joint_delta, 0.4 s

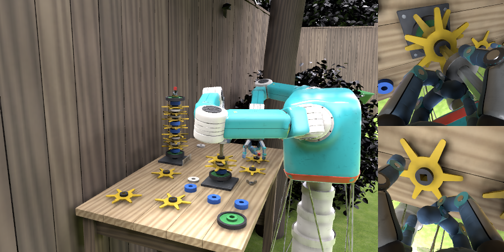R joints 86 58 -88 139 -99 64 45, 293 -134 69, -4 20 -98, -58 -80 -14, 32, tips 0 -63 123, -11 0 104, 0 -18 79, -62 0 123. L joints 81 58 -58 120 -78 79 26, 391 118 184, -5 -34 -94, 62 -75 24, 7, tips 0 38 123, -11 0 103, 0 17 79, -39 0 124. Torso joints 305. Base. Camera 24 1330 543, 37 -90 -22, -92 -39 1

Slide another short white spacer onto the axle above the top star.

R438457443453395469505501t500500500i500500500m500500500r500500500 L440484459508419455492493t500491498i500500500m500499501r510500498 T499 B500500500
